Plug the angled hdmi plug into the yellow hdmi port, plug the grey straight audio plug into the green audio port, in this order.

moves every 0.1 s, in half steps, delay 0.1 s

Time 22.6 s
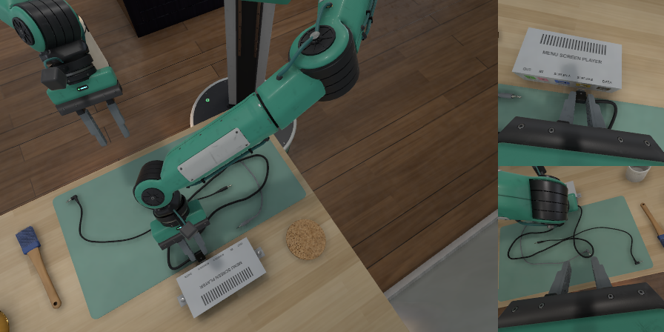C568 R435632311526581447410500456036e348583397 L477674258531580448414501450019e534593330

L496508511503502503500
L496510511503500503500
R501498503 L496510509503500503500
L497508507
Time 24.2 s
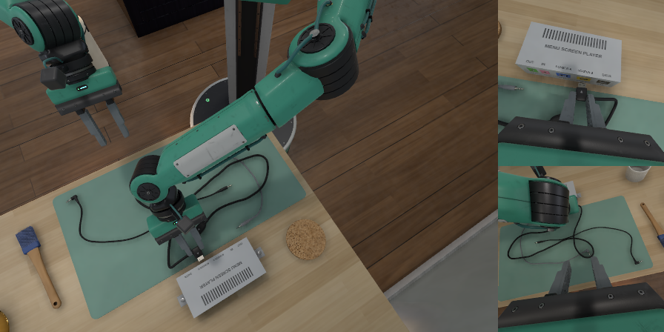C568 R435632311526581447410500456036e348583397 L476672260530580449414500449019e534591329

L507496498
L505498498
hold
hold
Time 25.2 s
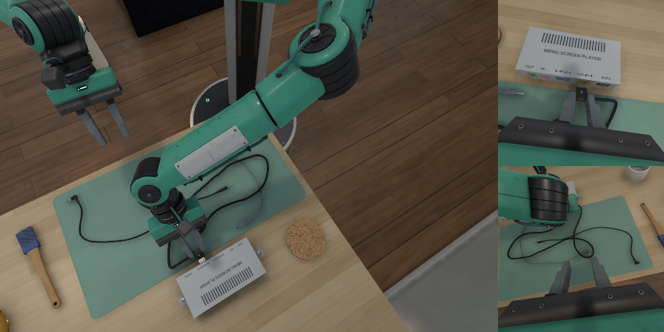C568 R435632311526581447410500456036e348583397 L476672259531580449412503452019e534591329

L501498503
L504498501
L504498500
hold
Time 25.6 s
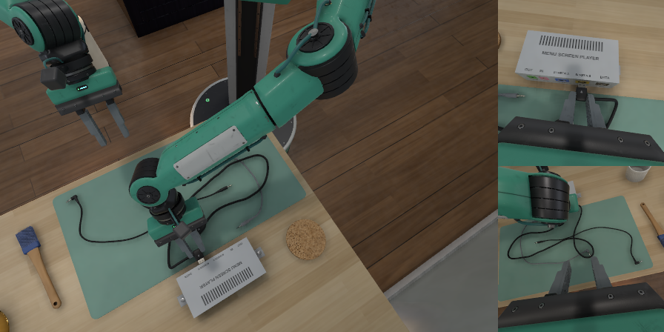C568 R435632311526581447410500456036e348583397 L476672259531580449412505454019e534591329

hold
L504498501
L504498500
hold
L504498500
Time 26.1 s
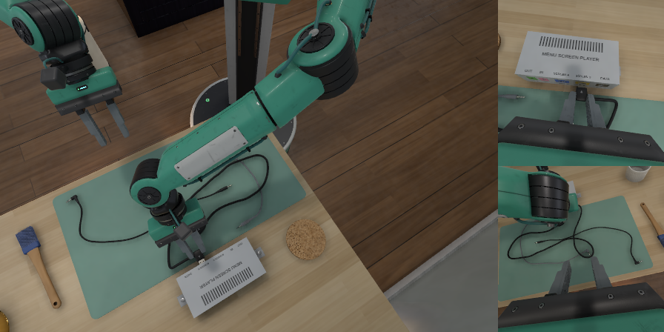C568 R435632311526581447410500456036e348583397 L477672258531580449412505454019e534591329

hold
L505498498
hold
L503498503
hold
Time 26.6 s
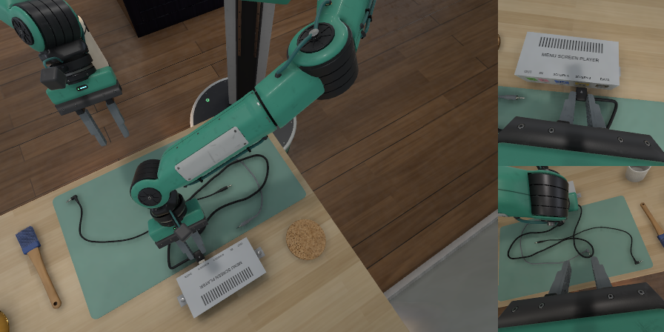C568 R435632311526581447410500456036e348583397 L477672258531581450412505454019e534591329

hold
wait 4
L504500501
L505500498
L506500496
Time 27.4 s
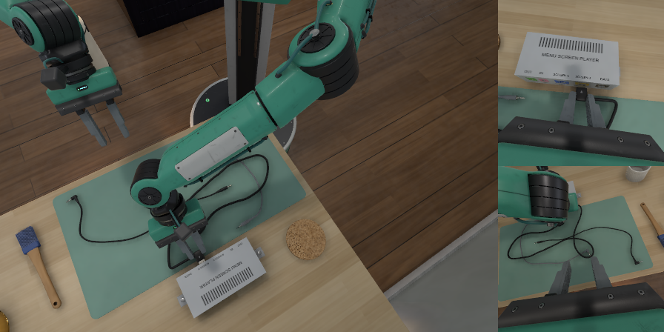C568 R435632311526581447410500456036e348583397 L477672258531580449411505454019e534591329

L507500494
L507502492
L510502491
hold
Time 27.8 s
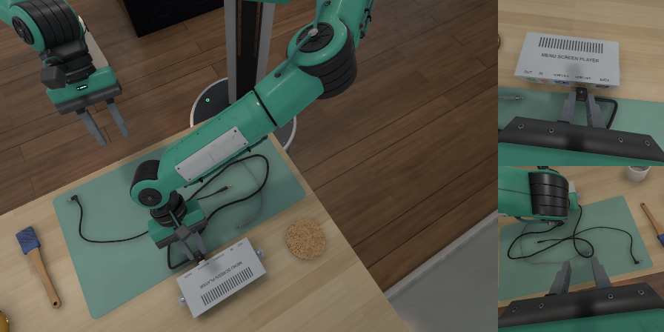C568 R435632311526581447410500456036e348583397 L477672258531581450412505453019e534592330

hold
hold
L510498491
L511498487
L515498484
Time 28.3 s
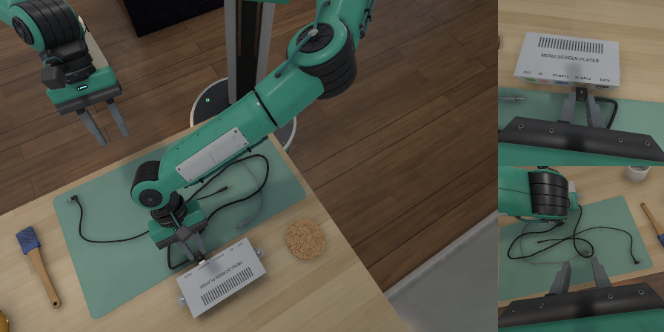C568 R435632311526581447410500456036e348583397 L477672258531581450412505454019e534592329

L516498480
L517498479
L517500477
L519500477
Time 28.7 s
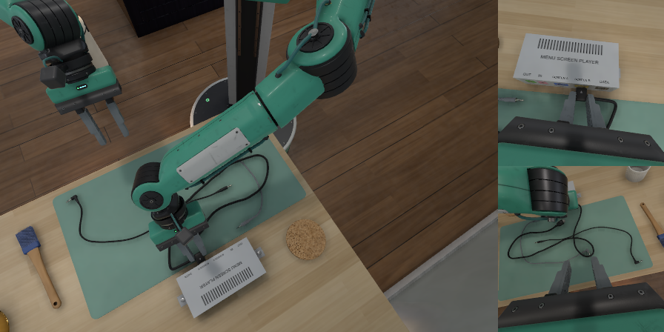C568 R435632311526581447410500456036e348583396 L478672256531581451411505454019e534592330

L519500477
hold
hold
hold
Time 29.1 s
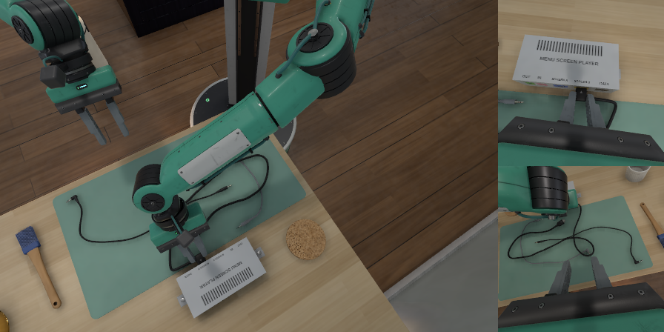C568 R435632311526581447410500456036e348583396 L478672256530582451411506454018e534592329

R503500499 L515500482
L512500490
L508498495
L506498500
L503498503
